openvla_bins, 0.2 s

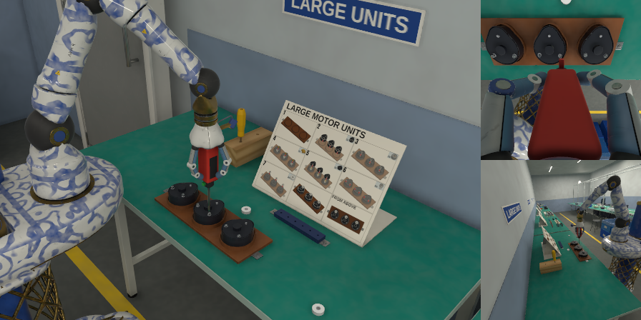R -87 31 1264, 0 86 51, 22 50 -84, 39, tips 0 -28 145, 25 16 146, -22 13 146. Base. Camera 871, 1 -86 -51

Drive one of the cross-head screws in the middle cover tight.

128 130 130 128 129 130 43 128 128 128 128 128 128 128 128 128 128 128 128
